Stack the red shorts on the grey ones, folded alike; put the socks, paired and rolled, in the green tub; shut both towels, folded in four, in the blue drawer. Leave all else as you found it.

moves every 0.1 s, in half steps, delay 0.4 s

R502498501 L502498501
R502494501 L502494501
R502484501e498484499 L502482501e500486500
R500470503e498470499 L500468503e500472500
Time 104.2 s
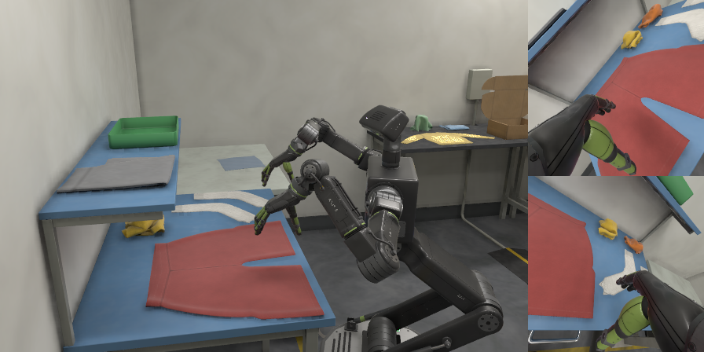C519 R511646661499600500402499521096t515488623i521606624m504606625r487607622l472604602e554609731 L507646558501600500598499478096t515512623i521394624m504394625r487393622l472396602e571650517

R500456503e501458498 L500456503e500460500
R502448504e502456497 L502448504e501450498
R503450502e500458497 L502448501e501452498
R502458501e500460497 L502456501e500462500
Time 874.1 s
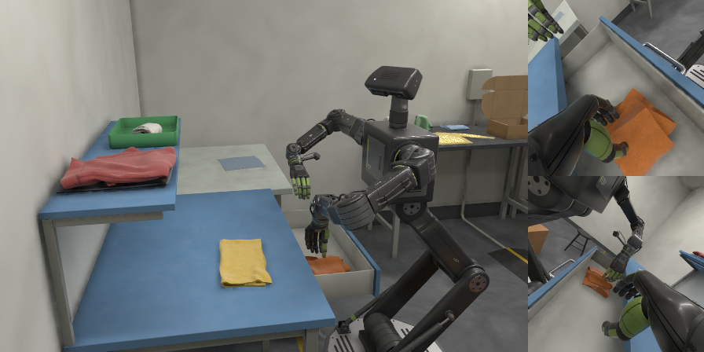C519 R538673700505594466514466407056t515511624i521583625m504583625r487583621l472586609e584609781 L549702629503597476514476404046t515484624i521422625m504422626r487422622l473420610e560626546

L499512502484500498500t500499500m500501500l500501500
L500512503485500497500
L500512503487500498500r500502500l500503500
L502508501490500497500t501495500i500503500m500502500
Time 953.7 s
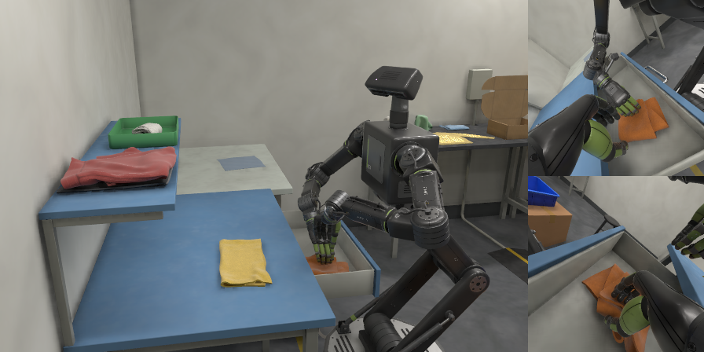C519 R554712637509599491531489406034t515521624i521571625m504571625r487571621l472573609e557664737 L553677603499600509515509401041t515481624i521425626m504425626r487424621l473423610e604627520

R501492506r500503500
R500482503
R502478501
R500476503
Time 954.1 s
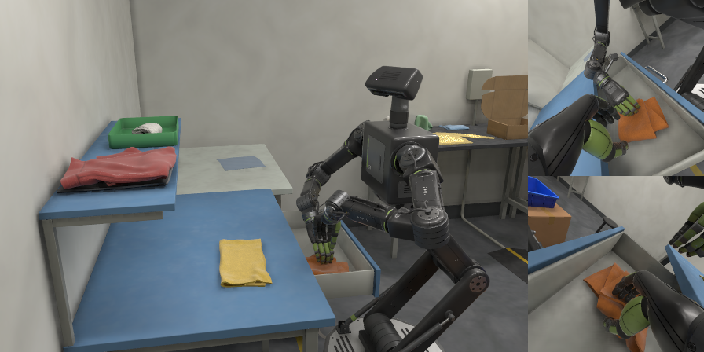C519 R554713639509599489531486406045t515517624i521577625m504577625r487578621l472580609e558663739 L553677603499600509515509401041t515481624i521425626m504425626r487424621l473423610e604627520

R499464512499504502500
R498450520499508502500
R498444526499510502500e497470532
R497444528499510502500
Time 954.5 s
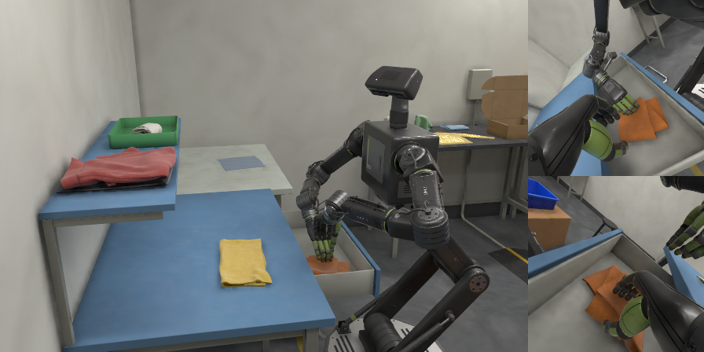C519 R554710640510599488531486406051t515514625i521580625m504580625r487581621l472583609e557662740 L553677603499600509515509401041t515481624i521425626m504425626r487424621l473423610e604627520

R495448538499508502500
R493454551499508502500
R489456556498510503500
R491458557496510502500
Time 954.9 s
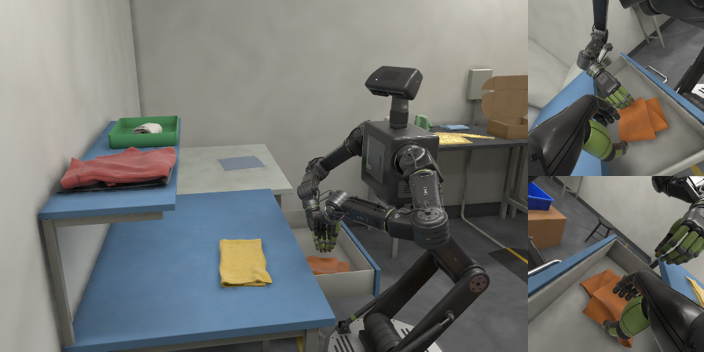C519 R553702642508599487527486405051t515514625i521580625m504580625r487581621l472583609e557658745 L553677603499600509515509401041t515481624i521425626m504425626r487424621l473423610e604627520

R492458556496508502500
R490460552498508503500
R494476533
hold
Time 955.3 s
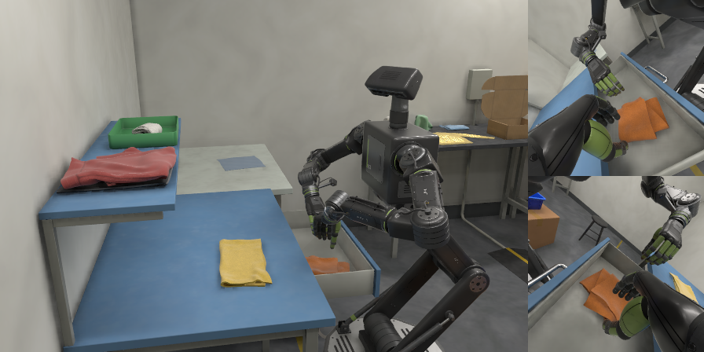C519 R551690653505599485520485403051t515514625i521580625m504580625r487581621l472583609e560650756 L553677603499600509515509401041t515481624i521425626m504425626r487424621l473423610e604627520

hold
hold
R500498500
R499494502 L500494497t500502500i500499500m500499500r500499500l500498500
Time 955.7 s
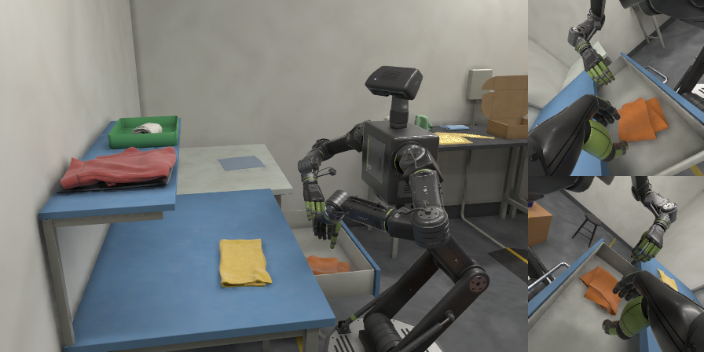C519 R549682663502599483514483403051t515514625i521580625m504580625r487581621l472583609e566641766 L553677603499600509515509401041t515481624i521425626m504425626r487424621l473423610e604627520

R494472508499500502500 L486476475500500503500
R487450515 L469456451499500504500t500503500i500498500m500498500r500498500l500498500
R480444518499500504500 L461454442498500506500
R476450517499500504500 L458462442498500506500t500502500i500497500m500498500r500498500l500498500
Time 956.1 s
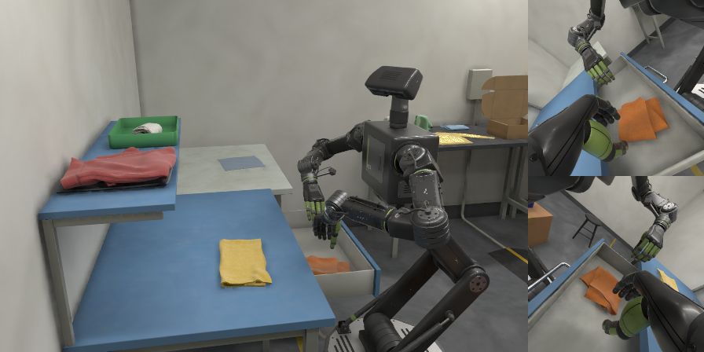C519 R549682663502599483515483403051t515514625i521580625m504580625r487581621l472583609e566641766 L553677603499600509515509401041t515481624i521425626m504425626r487424621l473423610e604627520

R468460517499500504500 L451474445500500507500
R460470518499500504500 L445484446499502504500t500502500m500498500r500498500l500498500
R451476517 L443488446499502504500
R442478515499500504500 L437490447498502506500t500502500i500498500m500498500r500498500l500498500
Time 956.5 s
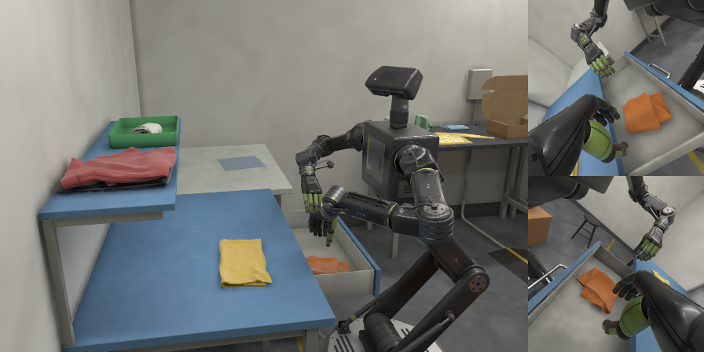C519 R546674666500598483515483403051t515514625i521580625m504580625r487581621l472583609e566637768 L547670594496600508514509401045t515483624i521423626m504423626r487423621l473421610e607623518

R435480515 L434492448498502506500
R431482514499500504500 L433494449498502506500t501502500i500498500m500498500r500498500l500498500
R427486512499500504500 L431494452498502506500
R425490508499500504500t500499500i500501500m500501500r500501500l500501500 L431496455498502506500t500502500i500498500m500498500r500498500l500498500
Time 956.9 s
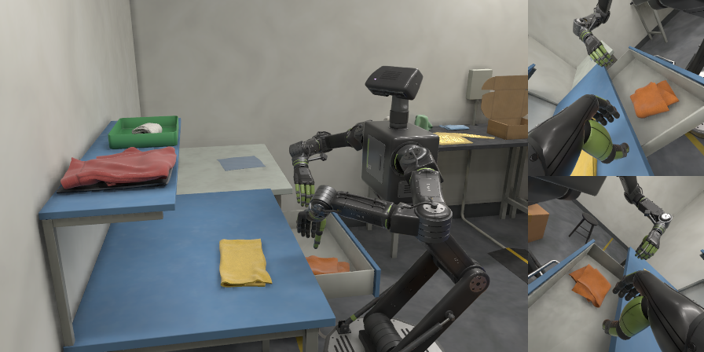C519 R537667670498598482515483403051t515514625i521580625m504580625r487581621l472583609e564634768 L535666582492599508513509401049t515485624i521421626m504421626r487421621l473419610e604623519

R425492505498500506500 L430498457498502506500e449500520
R426498503498500506500t500498500i500502500m500502500r500502500l500502500 L429502461498502506500t500502500i500498500m500498500r501498500
R424502502497500508500m500501500r500501500 L428508463499502509500l500499500
R420506501497500508500t500498500i500502500m500502500r500502500 L427518465t500502500i500498500r500498500
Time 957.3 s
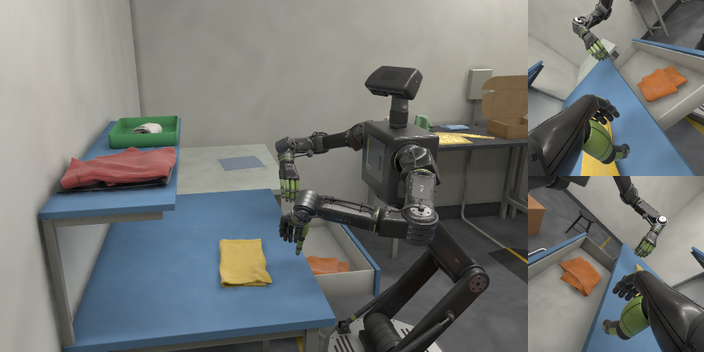C519 R522663672495598481516482403051t515514625i521580625m504580625r487581621l472583609e560634765 L519665570488599508511509401053t515487624i521419626m504419626r487419621l472416610e595626522

R418508498497500508500l500501500 L429526469500500507500
R417510495497500508500 L430534477500502507500
R419510493496500509500 L436542483498502506500
R427510492497500510500 L447544491
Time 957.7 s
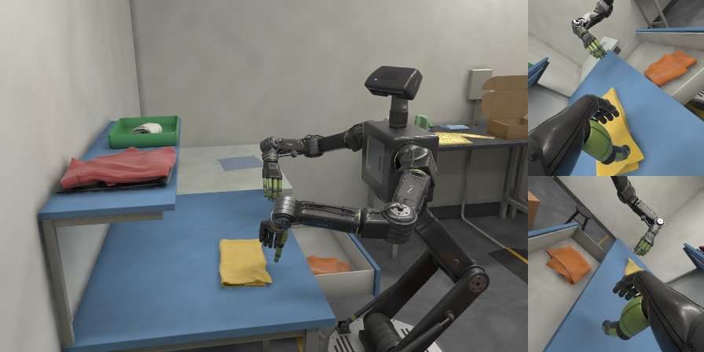C519 R504663673491597480517481403054t515512625i521581625m504582625r487582621l472585609e553636758 L503667561483598508509509401056t515489624i521417626m504417626r488417621l472415610e583627527

R457506494 L471528496
hold
hold
hold
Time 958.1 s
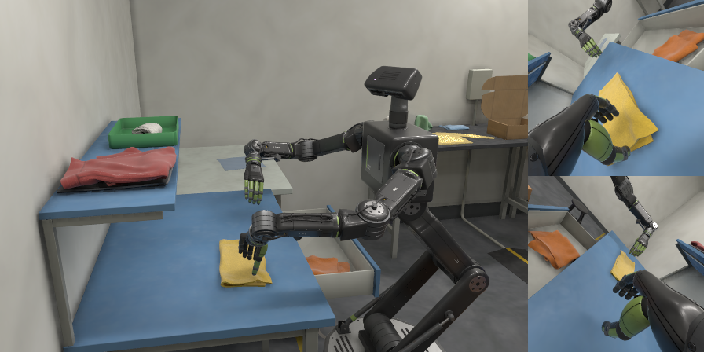C519 R485665672486596477518479404056t515511625i521583625m504583625r487583621l472586609e545638748 L487674556480598509507510401059t515490624i521416626m504417626r487416621l472414610e568628538

hold
hold
R500500500
hold
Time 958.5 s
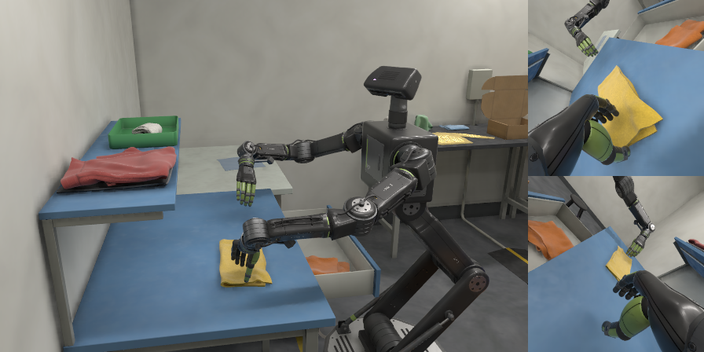C519 R480666671484596477519480404056t515511625i521583625m504583625r487583621l472586609e542638745 L483678555479597508507509401059t515490624i521416626m504417626r487416621l472414610e563628543

hold
hold
R502498501 L502502501502500501500i500501500
L502508501t500499500i500499500r500501500l500501500
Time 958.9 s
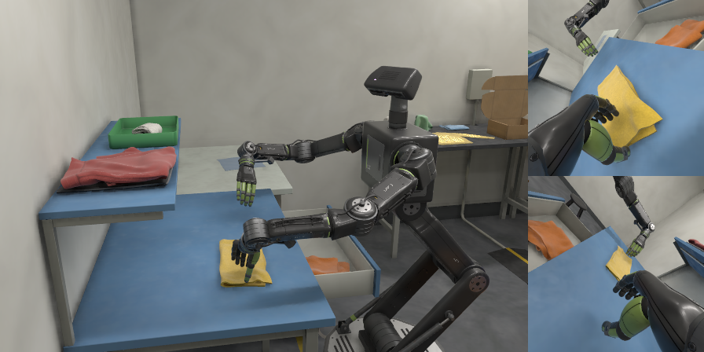C519 R480667671483596477519480404056t515511625i521583625m504583625r487583621l472586609e542638745 L483678555479598508507509401059t515490624i521416626m504417626r487416621l472414610e563628543

L503512502503500500500t500494500i500501500m500502500
L503512502t500499500m500501500
L503508502502500501500t500493499i500503499m500502499
L503506500t500501500i500499500m501500500r500501500
L503506500t500502500i500501500
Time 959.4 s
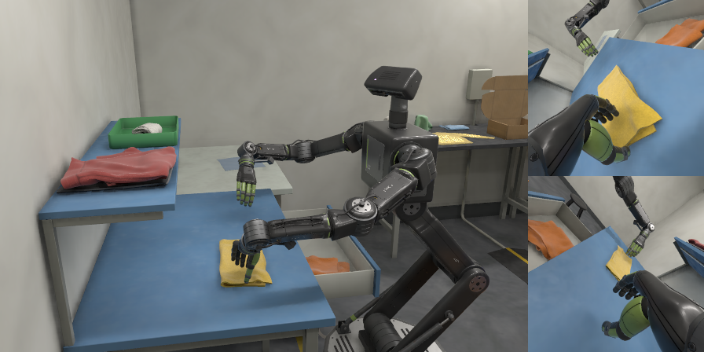C519 R479667671483596477519480404056t515511625i521583625m504583625r487583621l472586609e542638745 L483679555479597508507510401058t515490624i521416626m504417626r487416621l472414610e563629543

L503506502m500499500
Lt500502500
hold
hold
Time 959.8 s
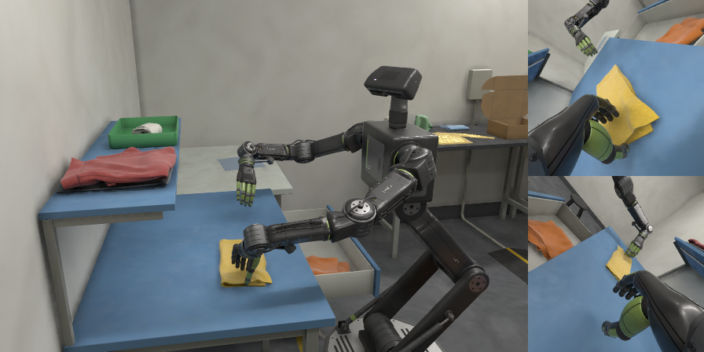C519 R479667671483596477519480404056t515511625i521583625m504583625r487583621l472586609e542638745 L483682555479597510507511401051t515485624i521418625m504419625r487417621l472415610e563630544

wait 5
L503500502
L503502502
hold
hold
hold
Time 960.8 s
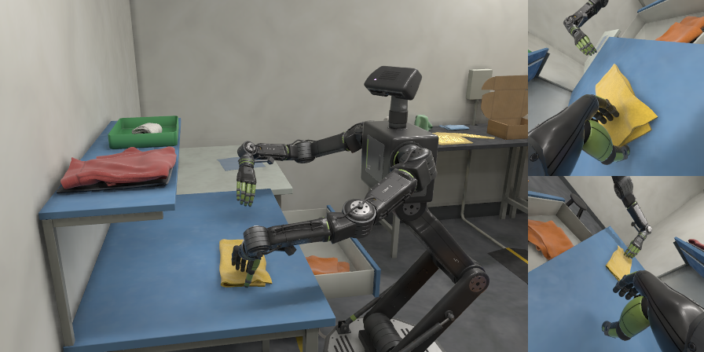C519 R479667671483596477519480404056t515511625i521583625m504583625r487583621l472586609e542638745 L483683555479597510507511401055t515488624i521418626m504418625r487417621l472415610e563630545

L503500500
L503502500
hold
hold
L503498502
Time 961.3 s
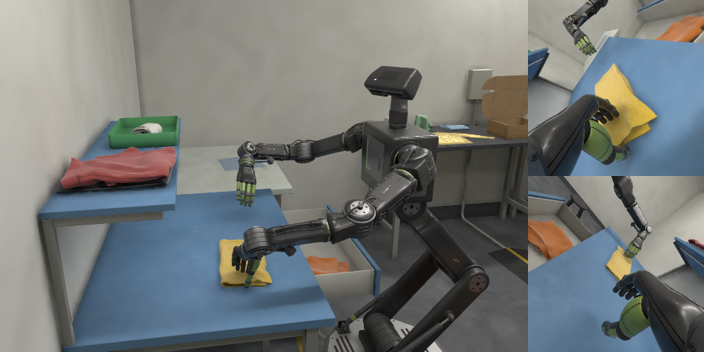C519 R479667671483596477519480404056t515511625i521583625m504583625r487583621l472586609e542638745 L483683555479597510507511401055t515488624i521418626m504418625r487417621l472415610e563631545

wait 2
L502500501
L502502501
L503502502
hold
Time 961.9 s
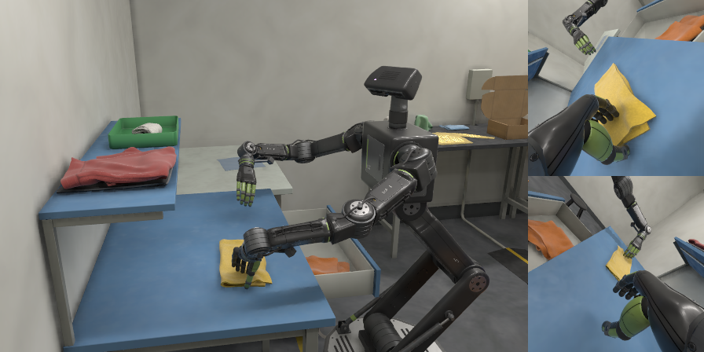C519 R479667671483596477519480404056t515511625i521583625m504583625r487583621l472586609e542638745 L483684555479597510507511401055t515488624i521418626m504418625r487417621l472415610e563631545

hold
L502502504r500504500l500504500
L503502507503500500500t501490499i500505499m500502500r500506500l500506500
L503500507t502476496i499512498m500506499
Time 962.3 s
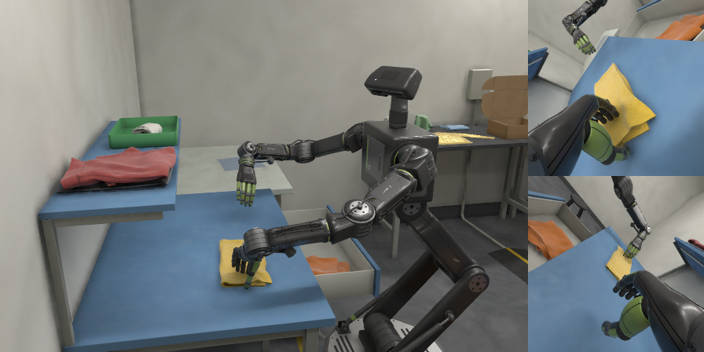C519 R480666671483596477519480404056t515511625i521583625m504583625r487583621l472586609e542638745 L483684555478597510507511401056t515489624i521418626m504418625r487417621l472415610e562631545

L501500508504502501500t503470495i499515498m500508499l500503500
L503500507t503465489i499520496m500513498r500505500l500505500
L504498505t503468486i500521494m500515497r500508500l500507500
L504496505503500500500t502482492i500516496m500512498r500510500l500509500
L504498505504500501500t500492497i500512497r500508500l500508500
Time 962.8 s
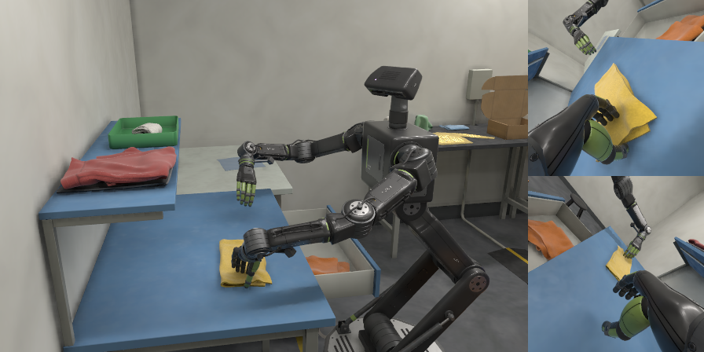C519 R480667671483596477519480404056t515511625i521583625m504583625r487583621l472586609e542638745 L483684556479597510507512401051t515485624i521421625m504418625r487422621l472420610e562631545

L501498506t499500502i500507499m501504500r500503500l500504500
L502498504502500501500t498512506i500500501m501501501r500499500l500500499
L504498505504502501500t497521507i500495501m500498501r500497500l500497500
L504500505504502501500t497520506i500496501m500500501r500499500l500499500
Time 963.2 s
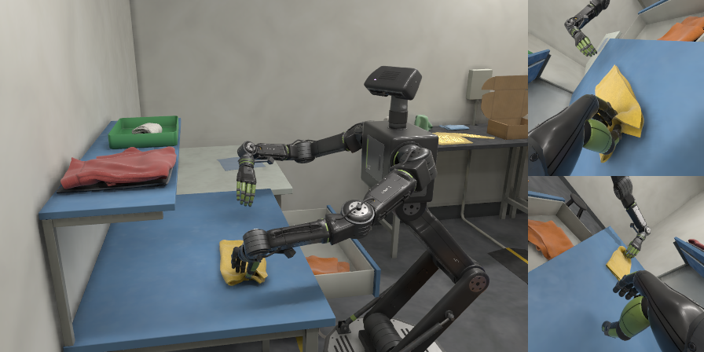C519 R480666671483596477519480404056t515511625i521583625m504583625r487583621l472586609e542638745 L483685557479597513506515401003t518452616i521436623m504432623r487430621l472428610e562632546

L501500506504500501500t498518504i500496501r500501500
L501498506504500501500t499506502i500501501m500503501r500503500l500503500
L502498504504502501500t501490498i500504499m500502499r500505500l500505500
L502500504504502501500t502476493i500510497m500505498
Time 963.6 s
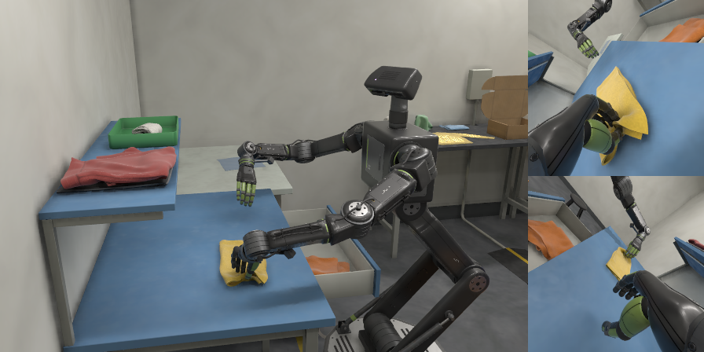C519 R480666671483596477519480404056t515511625i521583625m504583625r487583621l472586609e542638745 L483684558478596516505517402011t517460621i521436624m504433625r487432621l472431609e562632546

Lt503471490i500513496m500506497r500504500l501504500
L503498502t501487496i500506499m500503499
Lt500501500i500501500m500500501r500502500l500502500
Lt499505502i500499501r500502500l500502500
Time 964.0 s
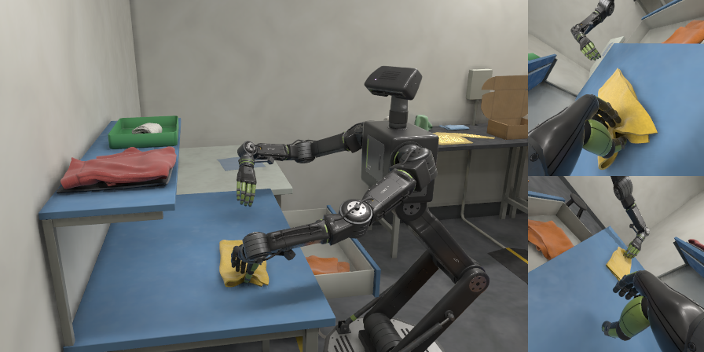C519 R480666671483596477519480404056t515511625i521583625m504583625r487583621l472586609e542638745 L483684559478596519505520402023t515472625i521434625m504434625r487434621l472432609e561632548

hold
hold
Li500501500m500501500r500501500l500501500
Lt500499500r500502500l500501500
